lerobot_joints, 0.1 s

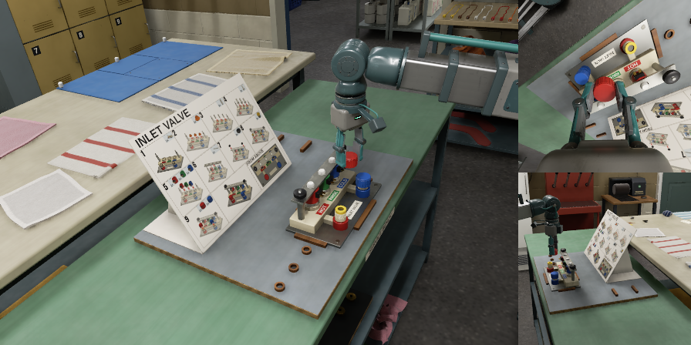R joints -11 98 59 59 0 -98 -139, 611 111 170, 0 -1 -100, 50 87 -1, 34. Torso joints 632. Camera 288 939 709, 48 -69 -54, -85 -52 -9
{"j1.pos": -11.4, "j2.pos": 97.5, "j3.pos": 58.8, "j4.pos": 58.8, "j5.pos": -0.4, "j6.pos": -97.7, "j7.pos": -138.6, "grip.pos": 36, "t1.pos": 631.7}

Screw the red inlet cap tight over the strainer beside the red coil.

{"j1.pos": -16.9, "j2.pos": 96.0, "j3.pos": 59.9, "j4.pos": 59.9, "j5.pos": 0.0, "j6.pos": -95.8, "j7.pos": -163.0, "grip.pos": 25, "t1.pos": 631.6}
